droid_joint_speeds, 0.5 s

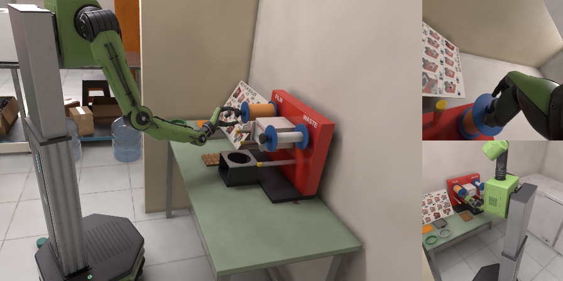R joints 9 18 60 47 -34, 613 -321 245, 92 -40 0, 29 67 68, 28, tips 17 17 124, 15 78 126, 6 43 74, -10 40 66. Torso joints 822. Base. Camera -343 -1272 775, 59 68 -44, 78 -62 8

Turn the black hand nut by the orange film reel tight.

[-0.12, 0.18, 0.36, -0.22, 0.14, 0.69, -0.004, -0.003, 0.000, -0.001, -0.007, -0.002, 0.000, 0.000, 0.000, 0.000, 0.000, 0.000, 0.000, 0.000, 0.000, 0.000]
